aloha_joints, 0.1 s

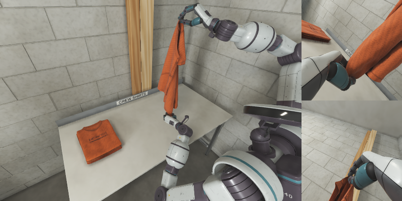R joints 1 146 70 97 39 -40 91, 766 8 886, 88 30 -37, 35 12 93, 0, tips 23 54 151, 31 70 154, 6 67 153. L joints 54 25 -40 128 -16 -72 126, 736 21 166, 71 -63 -31, -66 -75 0, 0, tips 24 -50 151, 30 -69 155, 6 -67 153. Torso joints 389. Base. Camera 83 661 1004, 66 -43 -61, -53 -84 2
[0.943, 0.443, -0.695, 2.231, -0.286, -1.256, 2.202, 0.00, 0.024, -0.050, 0.151, 0.030, -0.069, 0.155, 0.006, -0.067, 0.153, 0.016, 2.556, 1.225, 1.686, 0.686, -0.692, 1.588, 0.00, 0.023, 0.054, 0.151, 0.031, 0.070, 0.154, 0.006, 0.067, 0.153, 0.389, 0.000, 0.000, 0.000]

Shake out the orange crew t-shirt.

[0.941, 0.447, -0.692, 2.232, -0.283, -1.253, 2.204, 0.00, 0.024, -0.068, 0.144, 0.029, -0.053, 0.148, 0.006, -0.062, 0.151, 0.016, 2.562, 1.226, 1.684, 0.687, -0.694, 1.589, 0.00, 0.024, 0.070, 0.144, 0.029, 0.056, 0.149, 0.007, 0.062, 0.151, 0.389, 0.000, 0.003, 0.000]
